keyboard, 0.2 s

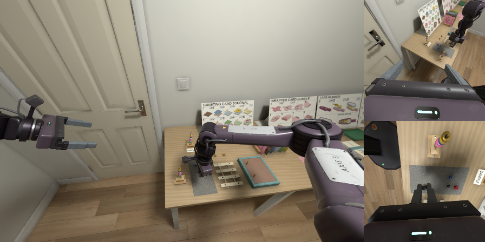R 99 613 320, -1 100 0, -25 0 97, 13. L -335 316 313, 62 62 48, 59 5 -81, 110. Base. Camera 734, 0 63 78, 100 0 0

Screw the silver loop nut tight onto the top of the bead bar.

R> a23 r18 w4 q7 x13
